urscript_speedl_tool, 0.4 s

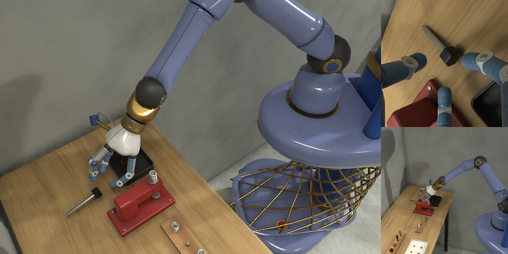R -224 706 478, -52 74 -43, 56 68 48, 46, tips 0 -31 147, 27 15 147, -27 16 147. Camera 771, 0 74 68, 100 0 0

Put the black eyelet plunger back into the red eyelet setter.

speedl(in_tool([0.000, -0.001, 0.039, 0.00, 0.00, 0.00]), a=5)
rq_move(172)
set_thumb([0.000, 0.000, 0.000])
set_index([0.000, 0.000, 0.000])
set_middle([0.000, 0.000, 0.000])
